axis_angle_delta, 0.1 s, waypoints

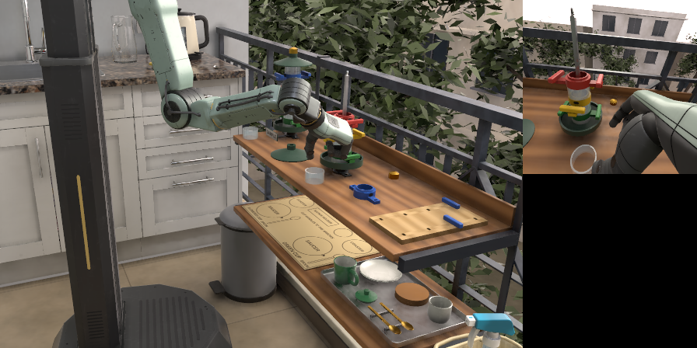R 533 -184 97, 2 49 -87, 100 -3 0, 44, tips 20 13 149, 19 99 150, 8 52 90, -14 49 80. Base. Camera 78 -1511 570, 19 91 -36, 98 -20 1

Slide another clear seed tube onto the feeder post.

position: -1.8 -0.2 -2.8; rotation: 0.76 0.00 -0.65 4.1; gripper: 4.4; index: 0.0 0.0 0.0; middle: -0.1 0.0 -0.1; ring: 0.0 0.0 0.0
base: 0.0 0.0 0.0
